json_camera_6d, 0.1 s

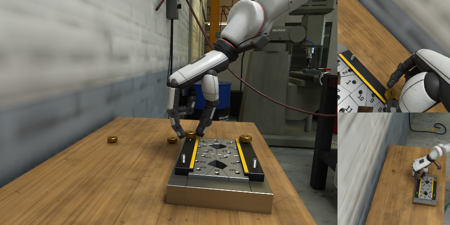R 51 41 628, -3 98 20, -100 -1 -9, 14, tips 16 41 176, 31 88 178, 9 63 98, -14 59 88, -30 58 80. Base. Camera 243, 1 -98 -20
{"arm": {"position": [0.051, 0.041, 0.628], "rotation": [0.089, 0.198, -0.976, -0.996, -0.011, -0.093], "gripper": 0.014, "thumb": [0.016, 0.041, 0.176], "index": [0.031, 0.088, 0.178], "middle": [0.009, 0.063, 0.098], "ring": [-0.014, 0.059, 0.088], "little": [-0.030, 0.058, 0.080]}, "base": [0.000, 0.000, 0.000]}

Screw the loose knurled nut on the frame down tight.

{"arm": {"position": [0.050, 0.041, 0.628], "rotation": [0.089, 0.198, -0.976, -0.996, -0.011, -0.093], "gripper": 0.000, "thumb": [0.005, 0.051, 0.176], "index": [0.042, 0.079, 0.178], "middle": [0.009, 0.063, 0.098], "ring": [-0.014, 0.059, 0.087], "little": [-0.030, 0.058, 0.080]}, "base": [0.000, 0.000, 0.000]}
